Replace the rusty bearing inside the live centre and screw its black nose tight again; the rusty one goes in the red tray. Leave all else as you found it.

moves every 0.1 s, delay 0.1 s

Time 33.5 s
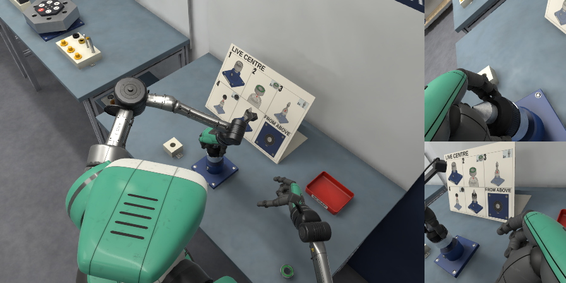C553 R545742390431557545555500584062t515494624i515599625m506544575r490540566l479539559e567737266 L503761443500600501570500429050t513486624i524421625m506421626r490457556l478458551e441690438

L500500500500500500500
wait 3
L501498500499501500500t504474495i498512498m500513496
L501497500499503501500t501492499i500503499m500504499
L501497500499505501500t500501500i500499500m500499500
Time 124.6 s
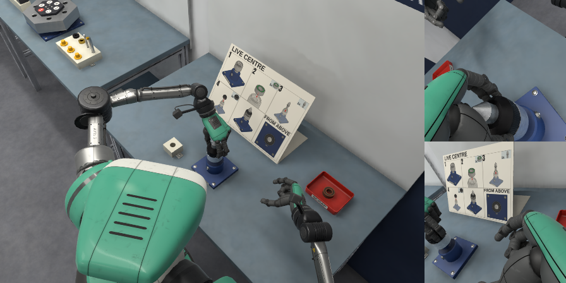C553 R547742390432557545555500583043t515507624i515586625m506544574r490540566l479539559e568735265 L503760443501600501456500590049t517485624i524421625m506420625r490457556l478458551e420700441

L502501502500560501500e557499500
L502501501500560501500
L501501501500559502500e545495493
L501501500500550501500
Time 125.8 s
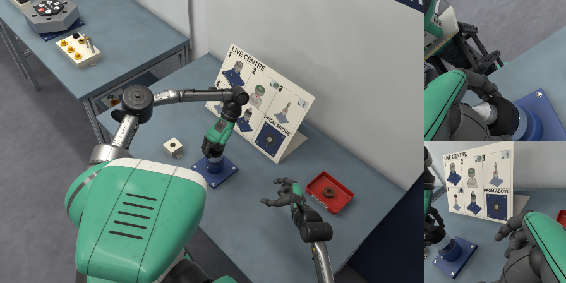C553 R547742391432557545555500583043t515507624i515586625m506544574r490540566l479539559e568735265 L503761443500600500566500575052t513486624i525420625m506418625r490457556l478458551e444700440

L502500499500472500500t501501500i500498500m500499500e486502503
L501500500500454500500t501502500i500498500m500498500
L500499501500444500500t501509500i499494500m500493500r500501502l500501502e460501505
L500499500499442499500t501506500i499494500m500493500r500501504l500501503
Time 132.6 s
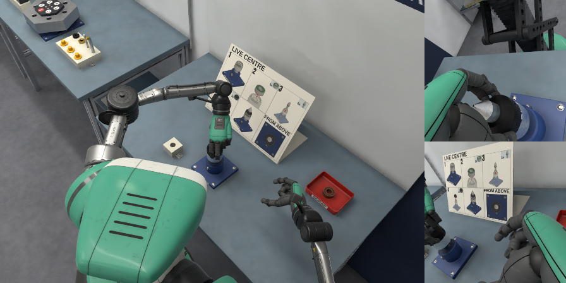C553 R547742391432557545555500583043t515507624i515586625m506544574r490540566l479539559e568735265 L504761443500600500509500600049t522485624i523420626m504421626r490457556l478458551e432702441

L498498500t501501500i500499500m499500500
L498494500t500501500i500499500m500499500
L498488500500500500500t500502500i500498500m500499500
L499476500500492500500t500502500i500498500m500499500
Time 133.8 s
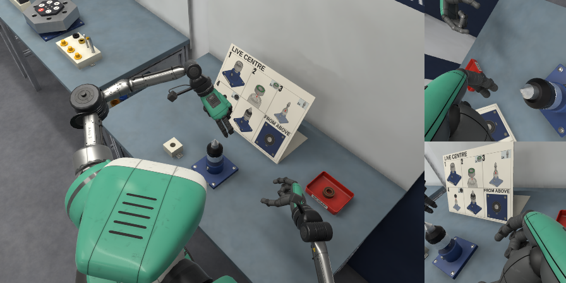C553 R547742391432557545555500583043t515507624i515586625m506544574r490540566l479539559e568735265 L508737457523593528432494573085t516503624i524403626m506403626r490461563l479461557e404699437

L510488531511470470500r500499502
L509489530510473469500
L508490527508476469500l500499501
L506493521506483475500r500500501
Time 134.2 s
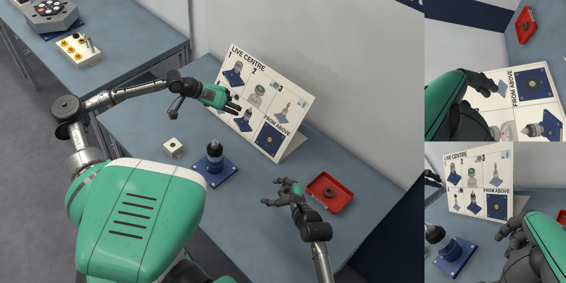C553 R547742391432557545555500583043t515507624i515586625m506544574r490540566l479539559e568735265 L513731469542574553412520543085t516503625i524403626m506403626r491460565l479461559e392705432

L504495513504490482500
L503498506502495491500
hold
hold
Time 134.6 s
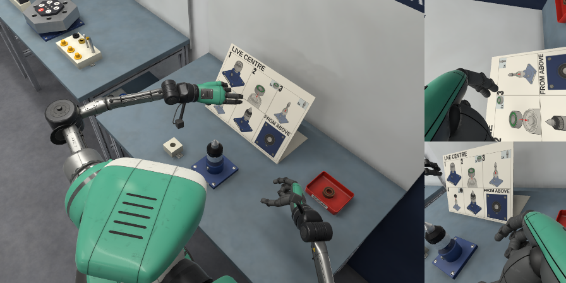C553 R547742391432557545555500583043t515507624i515586625m506544574r490540566l479539559e568735265 L514730473548565559412534535085t516503625i524403626m506403626r491460566l478461560e389706431

hold
hold
hold
hold
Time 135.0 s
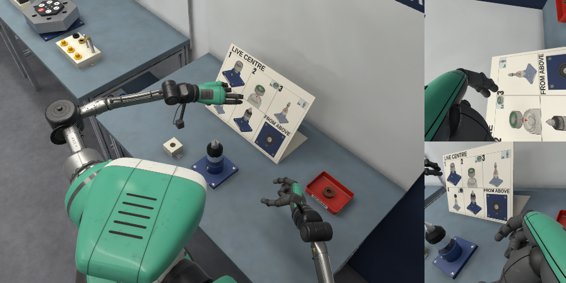C553 R547742391432557545555500583043t515507624i515586625m506544574r490540566l479539559e568735265 L514730473548565559413533535085t516503625i524403626m506403626r491460566l478461560e389706431

L500500500
hold
hold
hold
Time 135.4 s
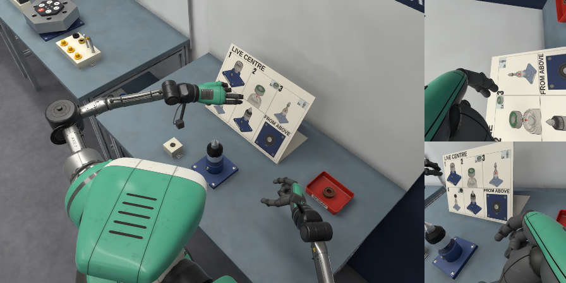C553 R547742391432557545555500583043t515507624i515586625m506544574r490540566l479539559e568735265 L514730473548565559413533535085t516503625i524403626m506403626r491460566l478461560e389706431

done
